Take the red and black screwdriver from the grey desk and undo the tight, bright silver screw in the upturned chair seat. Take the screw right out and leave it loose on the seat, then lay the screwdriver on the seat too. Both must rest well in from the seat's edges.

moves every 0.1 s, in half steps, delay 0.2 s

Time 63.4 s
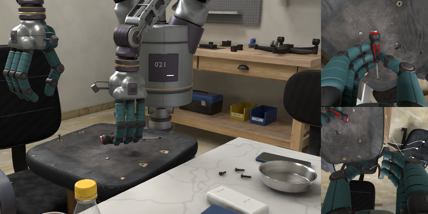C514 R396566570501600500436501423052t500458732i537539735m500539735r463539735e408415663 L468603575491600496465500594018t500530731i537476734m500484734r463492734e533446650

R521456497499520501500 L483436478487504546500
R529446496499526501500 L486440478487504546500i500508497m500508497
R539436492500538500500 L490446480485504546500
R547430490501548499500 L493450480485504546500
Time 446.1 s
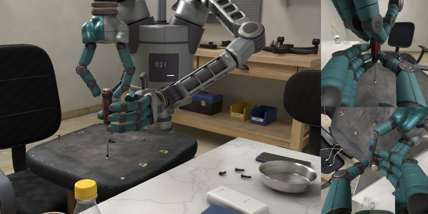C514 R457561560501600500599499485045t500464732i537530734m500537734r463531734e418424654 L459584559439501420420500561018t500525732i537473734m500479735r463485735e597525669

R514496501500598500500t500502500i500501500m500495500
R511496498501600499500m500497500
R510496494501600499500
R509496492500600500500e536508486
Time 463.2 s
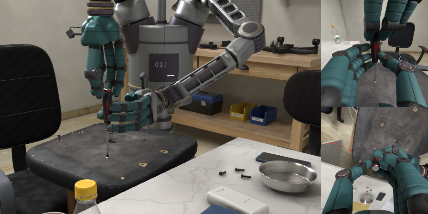C514 R453561558501600500555500584028t500476731i537510732m500531735r463522734e410432654 L459584559439501420420500561018t500526732i537474734m500479735r463485735e597525668

R511494512501596501500i500518502m500505500e526488496
R511494509503598500500i500514501m500501500e530492492
R512496508501598499500t500497500i500507501m500497500e533490492
R512496505500596500500i500503500m500496500e533490492
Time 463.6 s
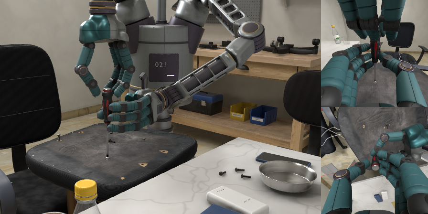C514 R455561560501600500597500524041t500468732i537529734m500537735r463531734e414427654 L459584559439501420420500561018t500526732i537474734m500479735r463485735e597525668

R514494504500596500500m500495500
R514494501503598500500i500501500
R513496499503598500500
R513496496500598500500
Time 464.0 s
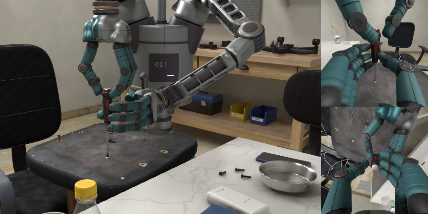C514 R457561560500600500591500459037t500467732i537530734m500532735r463531734e420422654 L459584559440501420420500560018t500526732i537474734m500479735r463485735e597525668

R513496496500600500500
R509494495500602500500
R508496491500602500500
R505496490500602500500e533510489
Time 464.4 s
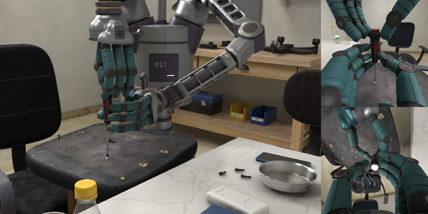C514 R459561559500600500536500407037t500466732i537530734m500531735r463531734e429419653 L459584558440501420420500560018t500526732i537474734m500479735r463485735e597525668

R502496490500604500500
R499496490500606500500
R498494489500606500500
R495494491499606501500
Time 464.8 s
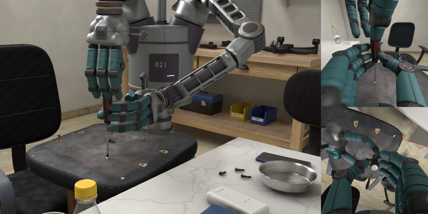C514 R459561556500600501458501409037t500466732i537530734m500531735r463531734e437419652 L459584558440501420420500560018t500526732i537474734m500479735r463485735e597525668

R493496493499606501500
R490498495497606500500
R489496497499606501500
R489494499500606500500e529506496
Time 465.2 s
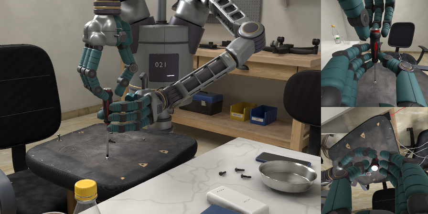C514 R458561554500600500405501470037t500466732i537530734m500531735r463531734e444419651 L459584558440501420420500560018t500526732i537474734m500479735r463485735e597525668

R489496502499606501500e526506496
R487496506499606501500
R490496509500606500500
R490494509499606501500
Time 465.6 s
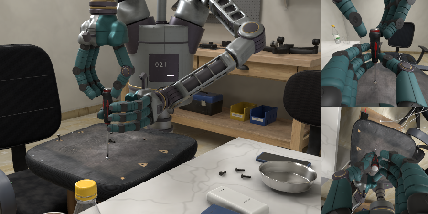C514 R455561554501600500413501550037t500466732i537530734m500531735r463531734e450417651 L459584558440501420420500560018t500526732i537474734m500479735r463485735e597525668

R492496512500604503500 Li500502499r500502499
R495496512501594501500
R498496507501556501500
hold
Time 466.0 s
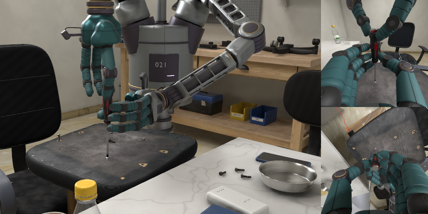C514 R453561556501600500475501597037t500466732i537530734m500531735r463531734e458415653 L459584558439501420420500561018t500526732i537474734m500479735r463485735e597525668

R500498503
hold
Rt500503500i500497500m500497500r500497500
Rt500504500i500496500m500495500r500495500
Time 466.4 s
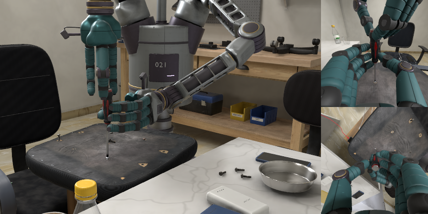C514 R453561556501600500482500598037t500466732i537530734m500531735r463531734e459416652 L459584558440501420420500560018t500526732i537474734m500479735r463485735e597525668

Rt500504500i500496500m500495500
Rt500504500i500496500m500495500r500495500
Rt500504500i500496500m500500499r500495500
Rt500504500i500496500m500501499r500495500
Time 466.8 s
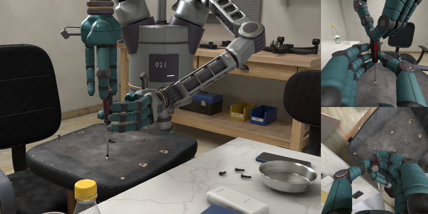C514 R453561556500600500481500598028t500470732i537526734m500527735r463526734e459416652 L459584558440501420420500560018t500526732i537473734m500479735r463485735e597525668

Rt500504500i500496500m500501500r500495500
Rt500504500i500496500r500495500
Rt500504500i500496500r500500499
Rt500504501i500496501r500501500
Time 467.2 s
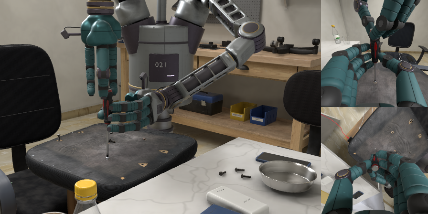C514 R453561556500600500481500598025t500475731i537522734m500528735r463521735e459416652 L459584558440501420420500560018t500526732i537473734m500479735r463485735e597525668

Rt500499500i500496500
Ri500495500
Ri500494500
Ri500495500
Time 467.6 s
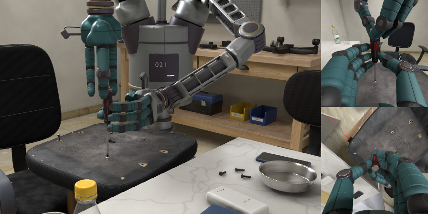C514 R453561556500600500481500598024t500476732i537517735m500529735r463522735e459416652 L459584558440501420420500560018t500526732i537473734m500479735r463485735e597525668

Ri500495500
Rt500502499i500499499m500498499r500498499
Rt500507498i500498499m500495499r500496499
Rt500511496i500496498m500493498r500494498
Rt500509497i500497498
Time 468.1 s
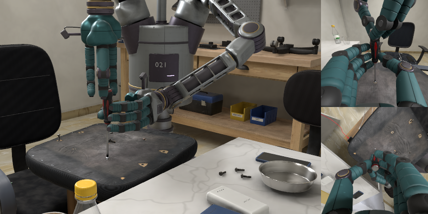C514 R453561556500600500481500598022t500477731i537511734m500527735r463521734e459416652 L459584558440501420420500560018t500526732i537473734m500479735r463485735e597525668

Rt500508497i500497499r500494498
Rt500508497m500493498
R500500503t500509497i500498500m500492498r500493498
R501502501499490501500r500494498
R506502497499450501500t500509497
R507502493500412500500t500509497r500494498
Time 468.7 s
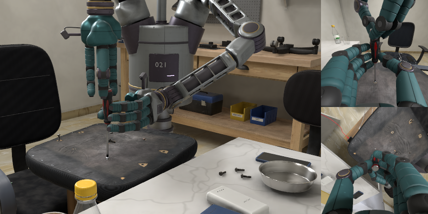C514 R453561556500600500478500598020t500479731i537507733m500527735r463520734e459416652 L459584558439501420420500561018t500526732i537473734m500479735r463485735e597525668

R509502492500394500500
R512502495500390500500
R514502498499390499500e459518491
R514502501499390499500e458518492
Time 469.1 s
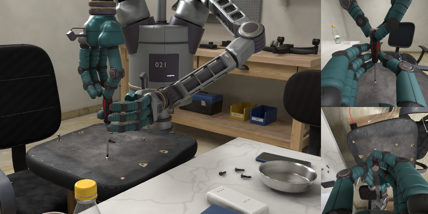C514 R455561554499600501413499549019t500479731i537506732m500527735r463520734e453418651 L459584558440501420420500560018t500526732i537474734m500480735r463486734e597525668

R511502503499390499500 L501496504
R514502506499390499500 Lt500495498i500501500r500502499
R514502509499390499500
R512502511500390497500
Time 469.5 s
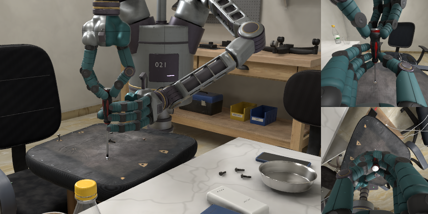C514 R458561554499600500402499478019t500479731i537506732m500527735r463519734e446418651 L459584559440501420420500560018t500526732i537474734m500480735r463486734e597525668

R510502515501390499500
R508502517501390499500
R505502517500392497500 L501494501
R501502516500392497500e452520497
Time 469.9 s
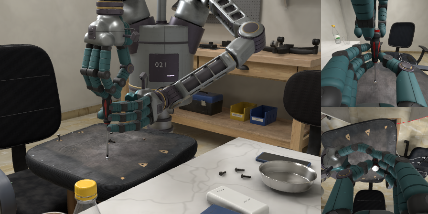C514 R460561556499600500451500413019t500479731i537506732m500527735r463519734e439418652 L459584559440501420420500560018t500526732i537474734m500480735r463486734e597525668

R498502518501392499500e453520499
R496502517500394500500e458522498
R495502515501394499500e460524498
R492502512501394499500e462526496
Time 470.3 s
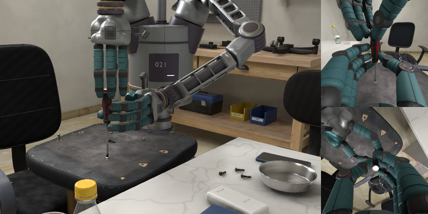C514 R459561559499600499529500404019t500479731i537506732m500527735r463519734e429419653 L459583558440501420420500560018t500526732i537474734m500480735r463486734e597525668

R491502511501396499500e462528496
R490502509501398499500
R490502506501400499500m500491497
R491502502500400500500
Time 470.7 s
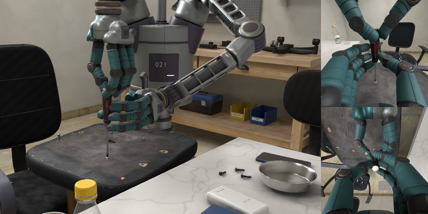C514 R457561560500600500589500454019t500479731i537506732m500527735r463520734e421422654 L459583559440501420420500560018t500526732i537473734m500479735r463486734e597525668

R490502501500400500500
R492502500500400500500
R493502498500402500500
R495502497500404500500e476542492
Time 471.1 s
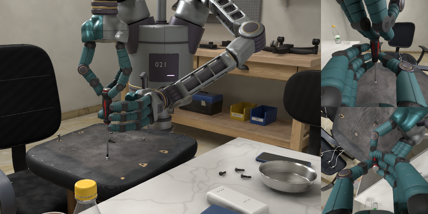C514 R454561560500600500596500527019t500479731i537506732m500527735r463519734e415426654 L459583559440501420420500560018t500526732i537473734m500479735r463486734e597525668

R497502494500404500500
R498502491500404500500
R500502492500404500500
R502502490500404500500
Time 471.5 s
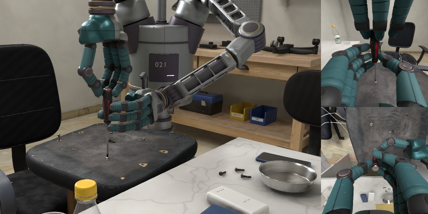C514 R453561558500600500554500584019t500479731i537506732m500527735r463519734e410432653 L459583558440501420420500560018t500526732i537473734m500479735r463486734e597525668

R503502492499416499500
R503502497499452499500
hold
hold
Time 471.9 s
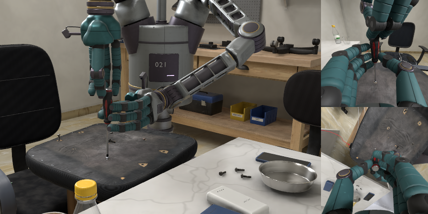C514 R453561556500600500499500600019t500479731i537506732m500527735r463520734e409436652 L459583558440501420420500560018t500526732i537473734m500479735r463486734e597525668

R504502502500506500500m500492498r500495499
R504500504500514500500t500503499m500497499r500498500
R504498510500544500500t500499500m500501500r500500499e506500497
R502496517500578500500t500499500i500501500r500501500e507488502
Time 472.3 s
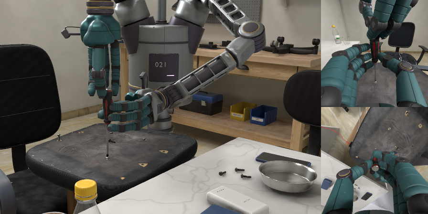C514 R453561556500600500504500600019t500479731i537506732m500527735r463520734e409436652 L459583558440501420420500560018t500525732i537473734m500479735r463486734e597525668

R503496519500594500500t500498500i500502500m500502500r500501500e513482502
R506494516500596500500t500499500i500504500m500502500r500502500e517484498
R509494513500596500500t500497499i500505500m500504499r500503499
R511494512503596500500t500490500i500517502m500508500r500509500
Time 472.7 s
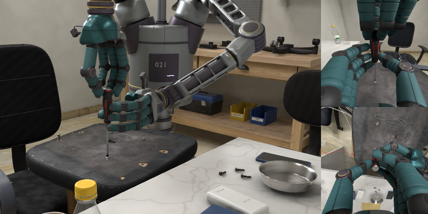C514 R453561559501600499564500577025t500476731i537508732m500529735r463523735e410431654 L459583559439501420420501561018t500525731i537473735m500479735r463485734e597524668

R512496511503596500500t500488500i500520502m500506500r500508500
R514496506500598500500t500492501i500517502m500502501
R514494506500598500500t500497501m500498500r500502500
R514492504501596499500i500504500m500496499
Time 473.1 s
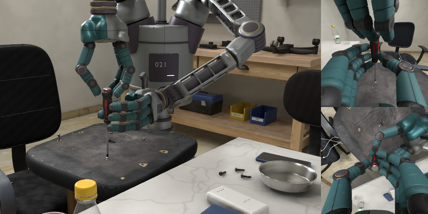C514 R455561560500600499599500513041t500466731i537527734m500535735r463530734e416425654 L459583558439501420420501561018t500525731i537473735m500479735r463485734e597524668

R514494501503596500500m500496499e533502489
R511496498503598500500
R513498496500600500500m500499500
R512496495500600500500
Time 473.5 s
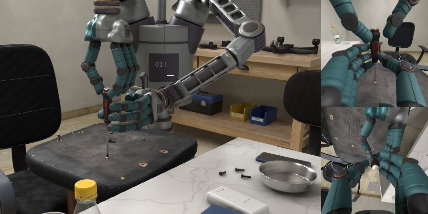C514 R458560560500600500581500441037t500466732i537531734m500531734r463531734e422421654 L459583559439501420420500561018t500525731i537473735m500479735r463485734e597524668

R510494494500600500500
R506494492500602500500
R505496490500604500500
R503496489500604500500e535510491
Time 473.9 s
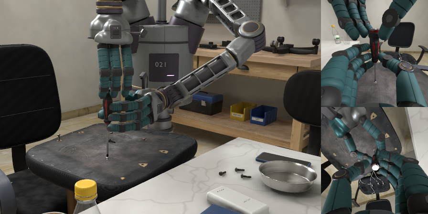C514 R460560558500600500516500401037t500466732i537531734m500531734r463531734e431419653 L459583559439501420420500561018t500525731i537473735m500479735r463485734e597524668

R501496489500606500500
R495496491500606500500
R495496491497606500500
R493496493499606501500
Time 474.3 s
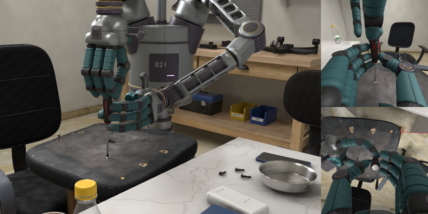C514 R459560555500600501438501421037t500466732i537531734m500531734r463531734e438419651 L459583558439501420420500561018t500525731i537473735m500479735r463485734e597524668

R490496495499606501500 Li500503499m500504498r500502500
R489496497499606501500
R487496501500606500500
R487496504500606500500e526506496
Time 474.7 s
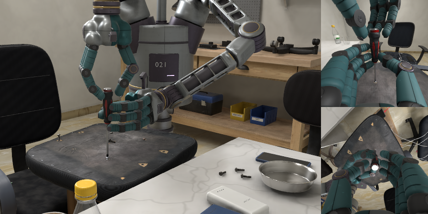C514 R457561553500600501400500492037t500466732i537531734m500531734r463531734e446418651 L459583559439501420420500561018t500525731i537473734m500479735r463485735e597524668

R488496505499606501500e526502499
R488496508499606501500
R490496509500606503500
R494494511501604501500
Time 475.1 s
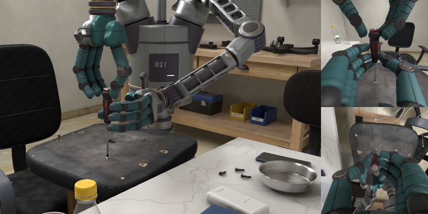C514 R454561554501600500427501568037t500466732i537531734m500531734r463531734e451417652 L459583559439501420420500561018t500525731i537473734m500479735r463485735e597524668

R495496512501592501500
R497496508500552503500
hold
hold
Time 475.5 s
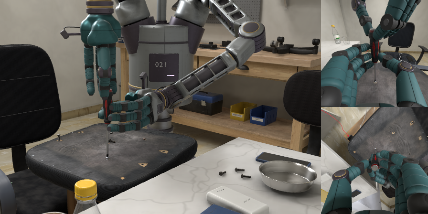C514 R453560556501600500483500599037t500466732i537531734m500531734r463531734e458415653 L459583559439501420420500561018t500525731i537473734m500479735r463485735e597524668

hold
Rt500504500i500497500m500497500r500497500
Rt500505500i500496500m500496500r500496500
Rt500505500i500496500r500496500
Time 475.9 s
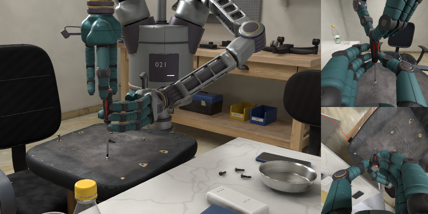C514 R453560556500600500482500598036t500466732i537530734m500531734r463531734e459415652 L459583558439501420420500561018t500525731i537473734m500479735r463485735e597524668

Rt500505500i500496500m500496500r500496500
Rt500505500i500496500m500496500r500496500
Rt500505500i500496500m500496500r500496500
Rt500505500i500496500m500501500r500496500
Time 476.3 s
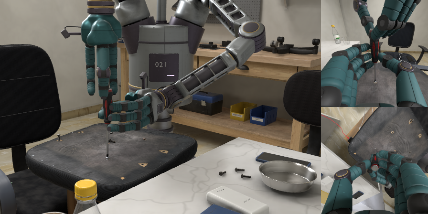C514 R453560556500600500482500598024t500473732i537525734m500526734r463525734e459415652 L459583558439501420420500561018t500525731i537473734m500479735r463485735e597524668

Rt500501500i500496500m500501500r500496500
Ri500496500r500496500
R501498504i500496500r500496500
Ri500496500r500501500
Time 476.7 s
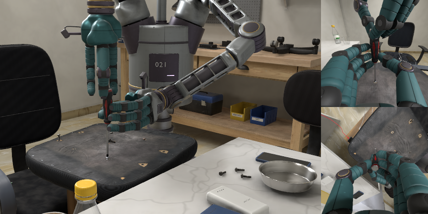C514 R453560556500600500482500598024t500475732i537520734m500527734r463521735e459415652 L459583559439501420420500561018t500525731i537473734m500479735r463485735e597524668

Ri500496500r500501500
Ri500495500
Ri500495500
Ri500495500
Ri500495500
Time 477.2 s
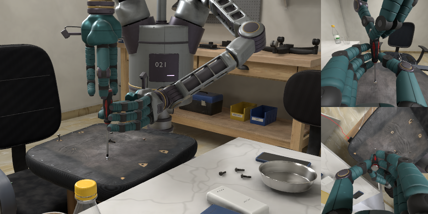C514 R453560556500600500482500598024t500475732i537515734m500527734r463521735e459415653 L459583559439501420420500561018t500525731i537473734m500479735r463485735e597524668

Rt500502499i500501500r500499500
Rt500506498i500500499m500498499r500498499 Lt500497499r500503498
Ri500500499m500497499r500497499
Rt500506498
Rt500506498i500499499m500497499r500497499
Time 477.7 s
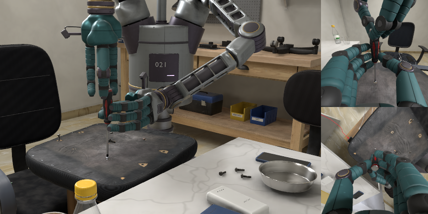C514 R453561556500600500482500598022t500476732i537511734m500526734r463521734e459415653 L459583559439501420420500561018t500525731i537473734m500479735r463485734e597524668

R500500503t500507497i500498499m500496499r500496499
R501502501500490500500e510518491
R503502497500460500500t500508498i500498500m500495499r500495499e505520490
R506502495500430500500t500508497r500495498
R506502495499412501500t500509497i500498499m500493498r500494498
R507502493499400501500
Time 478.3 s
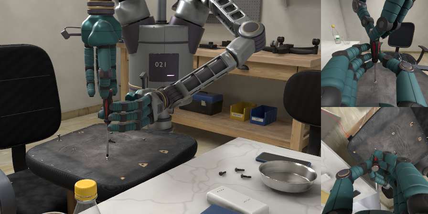C514 R454561555500600500455500589020t500478731i537509733m500527734r463520734e458417652 L459583559440501420420500560018t500526732i537474734m500480734r463486734e597524668

R510500494499394499500 Lm500502500r500501500
R510500496499390499500
R513500499499390499500 L500496503
R514500504497390500500
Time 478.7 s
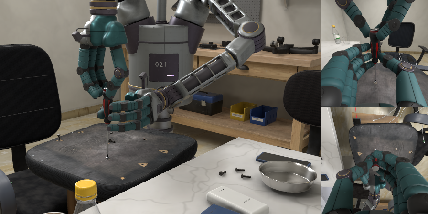C514 R455561553500600501409500542020t500478731i537508732m500526734r463520734e452418651 L459583558440501420420500560018t500527732i537474734m500480734r463486734e597524668

R512500505499390499500
R512500508499390499500
R511500509499392499500
R512500513499392499500e458516495
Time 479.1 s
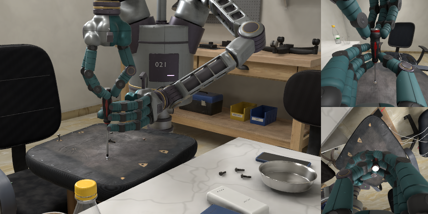C514 R458561554500600500413500451020t500479731i537508732m500526734r463520734e445418651 L459583559440501420420500560018t500527732i537474734m500480735r463486734e597524668

R508500515499390499500
R506500516501390499500
R505500517501390499500
R501500516500392497500
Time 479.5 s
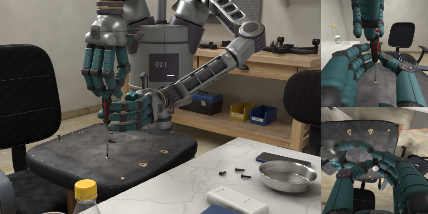C514 R460561556499600500467499405020t500479731i537508732m500527734r463520734e437419652 L459583559440501420420500560018t500526732i537474734m500480735r463486734e597525668

R498500515500394497500
R498500515501396499500
R496500514500396500500
R494500511499396499500 L497494503
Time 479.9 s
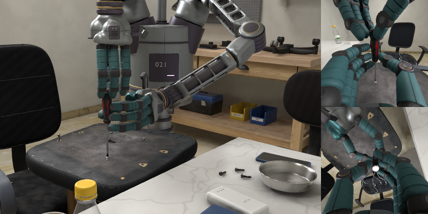C514 R459561558500600500546500411020t500479731i537508732m500527734r463520734e429419653 L460583559440501420420500560018t500526732i537474734m500480735r463486734e597525668

R492500509500398497500
R491500508501398499500
R490500504500398500500e465536494
R491502502500400500500e465538494
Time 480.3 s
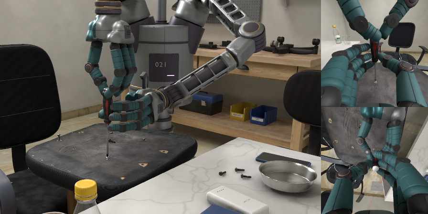C514 R457561560500600500598500478020t500479731i537508732m500526734r463520734e421422654 L460583559440501420420500560018t500526732i537473734m500479735r463486734e598524668

R492502500500402500500
R492502497501404499500
R495502497501404499500
R495502494499404499500
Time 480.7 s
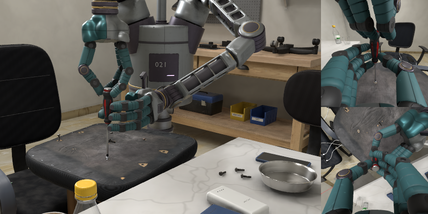C514 R454561560499600500591501542020t500479731i537508732m500526734r463520734e414427654 L459583558440501420420500560019t500526732i537473734m500479735r463486734e597524668

R495502491499404499500m500492497 Lt500496499
R498500491500404500500
R499502490499404501500e484550488
R499502493499428501500e484546491
